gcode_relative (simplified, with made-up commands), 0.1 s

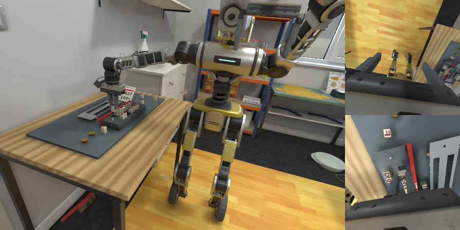R 278 -497 106, -1 0 -100, 0 -100 0, 17. L 458 83 464, 0 0 -100, 0 -100 0, 110. Base. Camera 1000 20 491, -87 -24 -43, -31 95 9

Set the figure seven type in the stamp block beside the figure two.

T1 G91 G1 X0.0 Y0.0 Z0.0 A0.0 B0.0 C0.0 S13.3
